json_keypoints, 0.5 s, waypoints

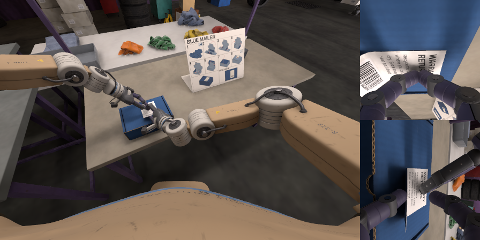R 437 139 117, 68 57 -45, 43 19 88, 25, tips 0 -24 146, 0 18 147. L 504 171 96, 24 -52 -82, 91 41 0, 0, tips 0 5 146, 0 -7 147. Base. Head 0 55. Camera 95 2 551, 57 0 -82, 0 -100 0
{"right": {"points": [355.1, 70.6, 171.5, 427.1, 135.2, 96.9, 446.6, 143.7, 136.9], "thumb": [0.0, -23.6, 145.9], "index": [0.0, 18.3, 146.6]}, "left": {"points": [475.3, 233.8, 193.8, 513.4, 175.0, 95.9, 495.2, 166.8, 95.8], "thumb": [0.0, 4.7, 145.7], "index": [0.0, -6.5, 146.8]}, "base": [0.0, 0.0, 0.000], "head": [0.000, 0.959]}

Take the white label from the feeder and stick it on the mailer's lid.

{"right": {"points": [354.8, 70.7, 172.2, 426.8, 135.3, 97.8, 446.2, 143.7, 137.5], "thumb": [0.0, -22.5, 145.9], "index": [0.0, 18.7, 146.7]}, "left": {"points": [457.5, 225.9, 183.4, 494.9, 167.5, 84.9, 476.7, 159.3, 84.9], "thumb": [0.0, -4.5, 141.5], "index": [0.0, 9.3, 138.9]}}
